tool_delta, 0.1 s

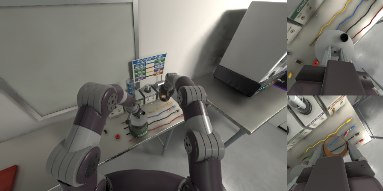R 168 590 629, -1 95 32, 100 0 4, 76. L -42 637 466, 16 95 28, 87 0 -50, 27. Base. Camera 817, 0 69 73, 100 0 0

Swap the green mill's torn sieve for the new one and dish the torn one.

R500500500500500500490 L496500511500500500473 B500500500
